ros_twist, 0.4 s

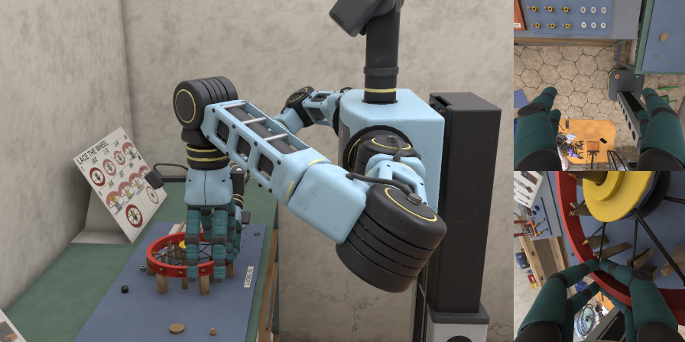R 394 -138 85, 8 71 -70, -13 -69 -71, 0, tips 18 -8 130, 19 7 130, -19 5 129, -19 -5 129. L 331 340 334, 0 0 -100, 0 -100 0, 112, tips 19 66 131, 19 -66 131, -19 -66 131, -19 66 131. Base. Camera 202 1058 683, 8 -95 -30, -100 -8 -2

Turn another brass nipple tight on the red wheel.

right_twist: {linear: {x: 0.001, y: 0.006, z: 0.004}, angular: {x: -0.38, y: 0.26, z: -0.11}}
right_gripper: {position: 0.000}
right_thumb: {thumb_x: 0.000, thumb_y: 0.000, thumb_z: 0.000}
right_index: {index_x: 0.000, index_y: 0.000, index_z: 0.000}
right_middle: {middle_x: 0.000, middle_y: 0.000, middle_z: 0.000}
right_ring: {ring_x: 0.000, ring_y: 0.000, ring_z: 0.000}
left_twist: {linear: {x: 0.000, y: 0.001, z: 0.000}, angular: {x: 0.00, y: 0.00, z: 0.00}}
left_gripper: {position: 0.112}
left_thumb: {thumb_x: 0.000, thumb_y: 0.000, thumb_z: 0.000}
left_index: {index_x: 0.000, index_y: 0.000, index_z: 0.000}
left_middle: {middle_x: 0.000, middle_y: 0.000, middle_z: 0.000}
left_ring: {ring_x: 0.000, ring_y: 0.000, ring_z: 0.000}
cmd_vel: {linear: {x: 0.000, y: 0.000}, angular: {z: 0.000}}
